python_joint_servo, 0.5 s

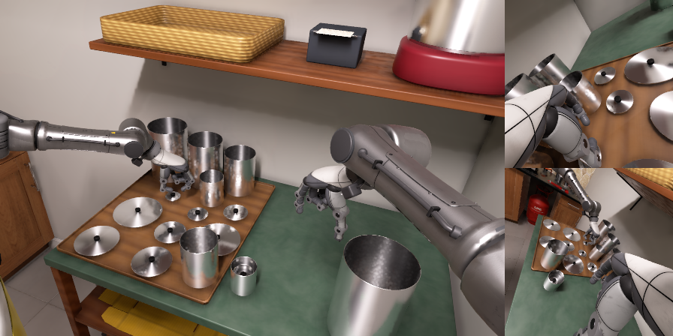R joints 94 52 -75 101 116 -56 -22, 630 -29 275, 0 0 -100, 7 100 0, 57, tips 10 1 134, 16 102 135, 7 47 80, -11 43 71. L joints 27 82 -39 102 83 -41 -2, 614 499 56, 0 -1 -100, -90 43 -1, 11, tips 16 -31 122, 18 -71 123, 7 -47 80, -11 -44 71. Torso joints 748. Base. Camera 153 -344 733, 58 62 -52, 75 -66 5
right.servo_j([1.641, 0.913, -1.308, 1.755, 2.028, -0.970, -0.384])
right.gripper.move(0.057)
right.move_thumb(0.010, 0.001, 0.134)
right.move_index(0.016, 0.102, 0.135)
right.move_middle(0.007, 0.047, 0.080)
right.move_ring(-0.011, 0.043, 0.071)
left.servo_j([0.478, 1.432, -0.688, 1.772, 1.457, -0.710, -0.030])
left.gripper.move(0.011)
left.move_thumb(0.016, -0.031, 0.122)
left.move_index(0.018, -0.071, 0.123)
left.move_middle(0.007, -0.047, 0.080)
left.move_ring(-0.011, -0.044, 0.071)
torso.move(0.748)
base.move(0.000, 0.000, 0.000)

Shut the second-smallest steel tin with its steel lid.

right.move_thumb(0.010, 0.000, 0.134)
right.move_ring(-0.011, 0.043, 0.072)
left.servo_j([0.457, 1.428, -0.692, 1.712, 1.373, -0.692, 0.093])
left.gripper.move(0.012)
left.move_thumb(0.017, -0.031, 0.122)
left.move_ring(-0.011, -0.044, 0.072)
